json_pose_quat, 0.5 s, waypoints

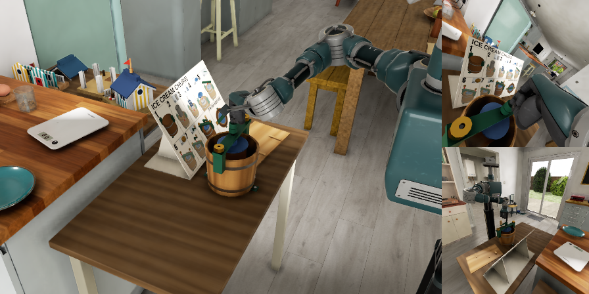R 549 -212 240, 27 -26 -93, 65 -66 38, 0, tips 21 44 80, 17 48 124, 6 44 75, -10 40 66, -22 39 60. Base. Camera 136 805 890, 34 -75 -56, -91 -42 2
{"arm": {"position": [0.549, -0.212, 0.240], "rotation": [0.177, 0.907, 0.375, 0.077], "gripper": 0.000, "thumb": [0.021, 0.044, 0.080], "index": [0.017, 0.048, 0.124], "middle": [0.006, 0.044, 0.075], "ring": [-0.010, 0.040, 0.066], "little": [-0.022, 0.039, 0.060]}, "base": [0.000, 0.000, 0.000]}

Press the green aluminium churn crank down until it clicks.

{"arm": {"position": [0.547, -0.211, 0.226], "rotation": [0.177, 0.907, 0.375, 0.075], "index": [0.016, 0.051, 0.125], "middle": [0.006, 0.043, 0.075]}}
